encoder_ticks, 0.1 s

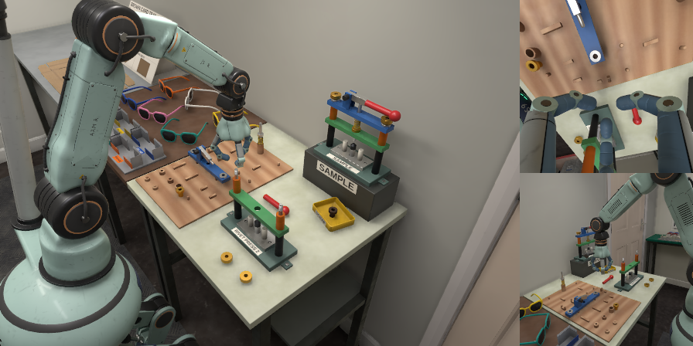R joints -4 10 110 -2 50 54, 415 29 119, 0 -1 -100, 66 -75 1, 31, tips 0 -24 133, 21 12 133, -20 12 133. Torso joints 192. Base. Camera -127 -754 813, 50 61 -61, 78 -63 0
1999,2161,3300,2026,2611,2661,31,0,-24,133,21,12,133,-20,12,133,192,0,0,2048

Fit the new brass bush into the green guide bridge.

1946,2121,3403,2016,2549,2736,31,0,-24,133,21,12,133,-21,12,133,192,0,0,2048
